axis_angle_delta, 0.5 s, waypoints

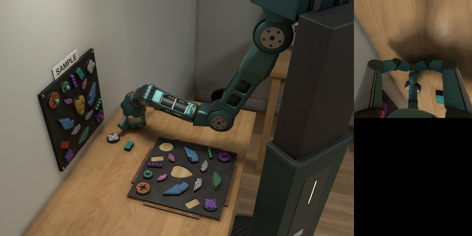R 495 290 8, 24 20 -95, -97 11 -22, 13, tips 0 -15 136, 12 7 136, -14 8 136. Base. Camera -556 720 906, 67 -42 -61, -54 -84 0

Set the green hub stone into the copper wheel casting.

position: -0.1 0.0 2.0; rotation: -0.49 0.31 0.81 19.4; gripper: 2.1; thumb: 0.0 -0.4 0.1; index: 0.4 0.2 0.1; middle: -0.2 0.1 0.0
base: 0.0 0.0 0.0
